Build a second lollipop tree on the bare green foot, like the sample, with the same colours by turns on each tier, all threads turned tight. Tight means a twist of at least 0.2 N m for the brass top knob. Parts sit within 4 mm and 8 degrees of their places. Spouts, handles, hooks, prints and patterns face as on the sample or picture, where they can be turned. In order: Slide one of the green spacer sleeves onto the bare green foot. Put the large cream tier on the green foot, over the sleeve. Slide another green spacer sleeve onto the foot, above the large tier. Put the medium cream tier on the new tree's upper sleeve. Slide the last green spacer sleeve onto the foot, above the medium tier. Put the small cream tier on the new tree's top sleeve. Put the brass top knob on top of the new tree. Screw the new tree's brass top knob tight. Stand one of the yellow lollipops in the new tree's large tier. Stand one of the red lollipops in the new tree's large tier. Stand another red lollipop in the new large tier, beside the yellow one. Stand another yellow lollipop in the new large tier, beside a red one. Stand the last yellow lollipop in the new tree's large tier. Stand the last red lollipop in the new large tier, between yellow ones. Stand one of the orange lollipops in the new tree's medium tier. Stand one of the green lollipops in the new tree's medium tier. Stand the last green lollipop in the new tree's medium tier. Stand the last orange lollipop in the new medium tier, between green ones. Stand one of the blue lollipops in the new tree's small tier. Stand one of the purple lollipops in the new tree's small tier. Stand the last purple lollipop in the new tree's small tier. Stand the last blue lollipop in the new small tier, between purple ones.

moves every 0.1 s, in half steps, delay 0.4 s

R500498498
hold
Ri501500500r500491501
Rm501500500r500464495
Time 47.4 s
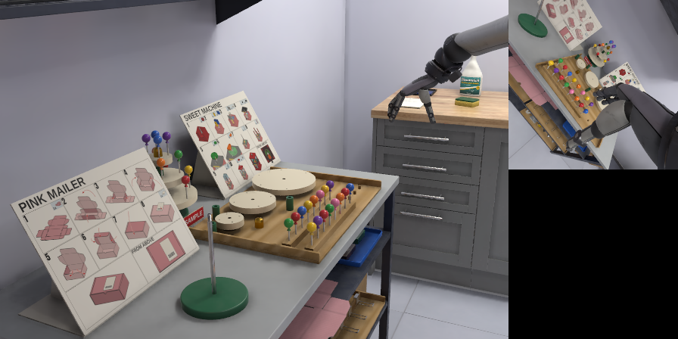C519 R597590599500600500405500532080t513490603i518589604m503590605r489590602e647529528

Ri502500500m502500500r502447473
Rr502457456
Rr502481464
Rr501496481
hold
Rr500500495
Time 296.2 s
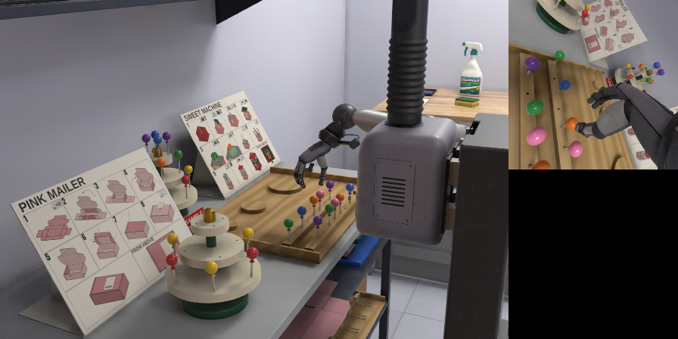C519 R535637617500600499402499481038t513514605i520565606m505564605r492534555e624602592

hold
hold
hold
hold
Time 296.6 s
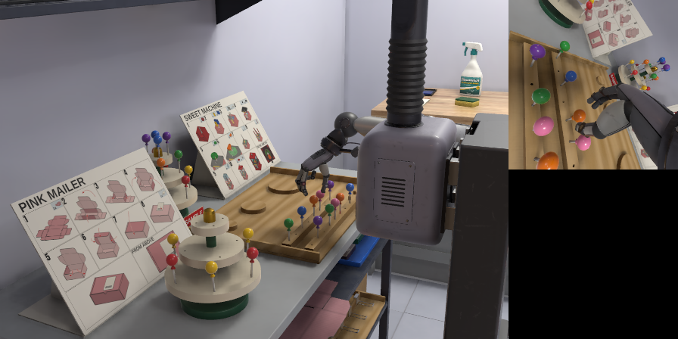C519 R537643619500600500402500481038t513514605i520565606m505564605r492534555e624603591

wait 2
R498522500t500505500i500494500m500495500
R498540500
R498536500t500505500i500494500m500495500
R498518498t500505500i500493500m500495500
Rt500504500i500493500m500495500
Rt500505500i500493500m500494500
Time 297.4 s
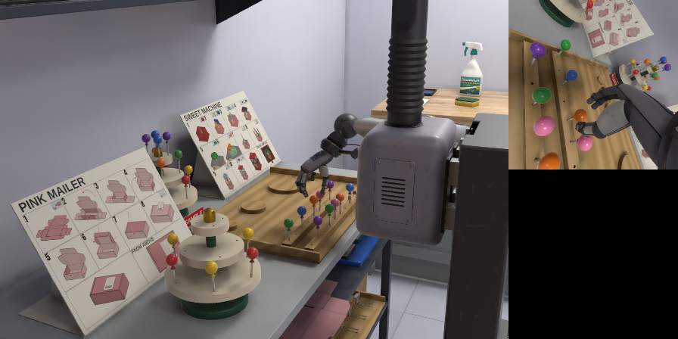C519 R537645619500600500402500481033t513516605i520562606m505562605r492534555e624603591

Rt499500500i500498500m500494500
Rm500494499
Rt500507499i499495499m500498499
R500496498t501516496i499491498m500497498r500500498
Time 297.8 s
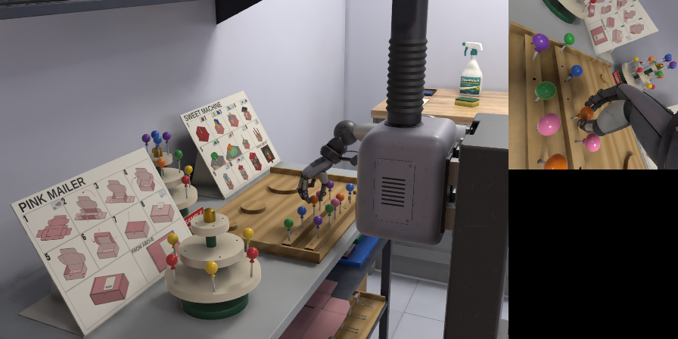C519 R537649619500600500402500481022t513521605i520554606m505556606r492534555e624603591

R500476498t502519495i499491497m500496497
R500452498t502517495m500494497r500500497
R498432498i498490496m499492497
R498420498r500500498
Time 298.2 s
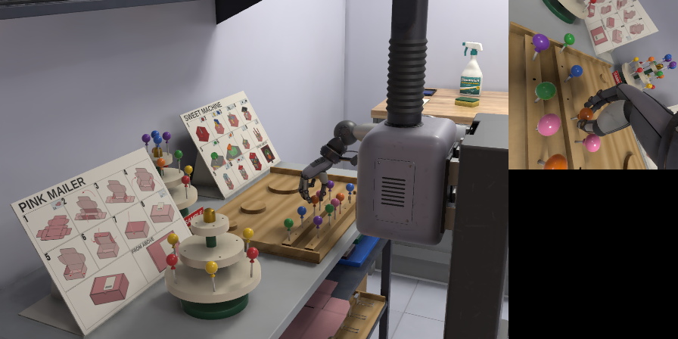C519 R537649619500600500402500481020t512520605i520552606m505553606r492534555e624603591

R496406494500498500500t503517496r500500498
R492394486500496500500
R479398462500494500500t503518495r500500498
R465408437t503519494i497490497r500500498
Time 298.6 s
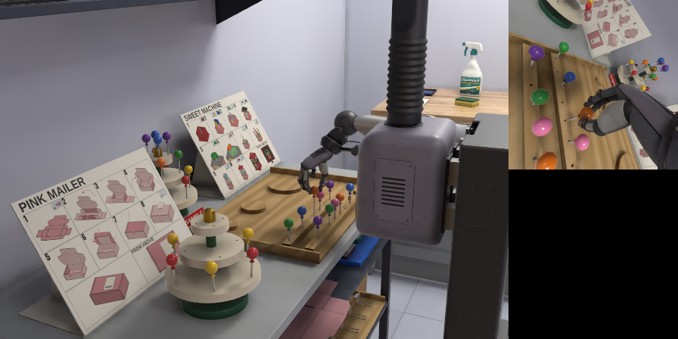C519 R537642619500600500402500481018t512522605i521552606m505553605r492534552e624602591

R454420415500496500500t503520494i497489497r500500498
R448426407500496500500r500501498
R448430403500494500500t502522493i498487495m500491496
R446434403i498486495
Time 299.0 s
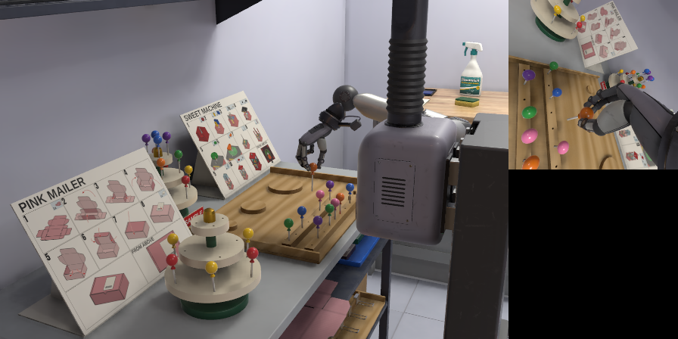C519 R535622615500600500402500479018t513521605i521551606m505552605r492534550e622600594

R446440401500496500500r499501499
R444446397500496500500
R444452395498494500500
R442458393
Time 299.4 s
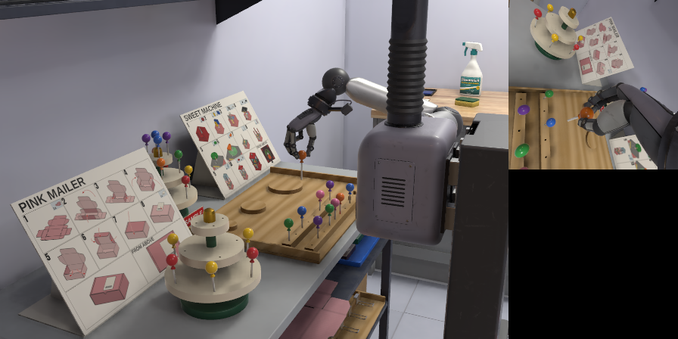C519 R527610601500600500403500477018t513522605i520552606m505552605r492535548e617594599

R440468389498496500500
R440476387500496500500
R440484387500494500500
R440490387500494502500
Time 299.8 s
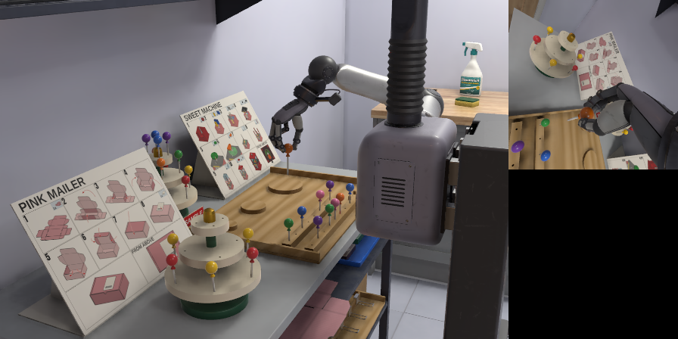C519 R516599580500600500404500474017t512522605i521551606m505552605r491536547e606583605

R438494387
R440494385498496502500
R440496385498494500500e389434460
R440496385e389442452
